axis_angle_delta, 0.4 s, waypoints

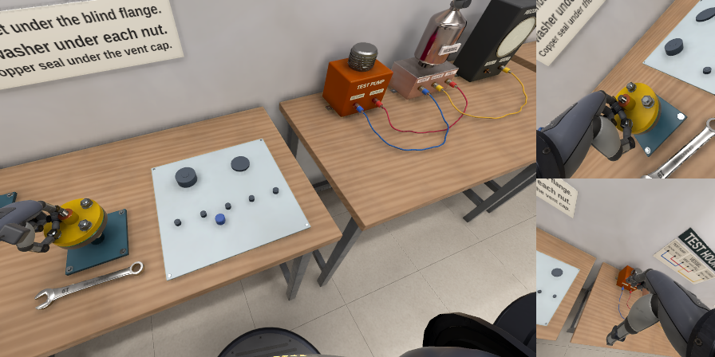R 478 -292 509, 0 0 -100, 100 0 0, 96, tips 15 -12 123, 21 106 124, 4 106 125, -13 107 122, -28 104 102. L 428 401 108, 0 0 -100, -100 5 0, 6, tips 18 -31 107, 18 -61 109, 6 -45 63, -10 -43 56, -22 -42 51. Camera 123 -13 607, 60 -10 -79, -17 -99 0

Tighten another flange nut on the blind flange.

right position: 0.1 0.0 0.0
left position: 0.1 0.0 0.0; rotation: 0.04 0.41 0.91 0.1; gripper: 1.5; thumb: -0.1 0.7 0.0; index: -0.1 -0.7 0.0; middle: 0.0 0.0 0.2; ring: 0.0 0.1 0.2; little: 0.1 0.1 0.1
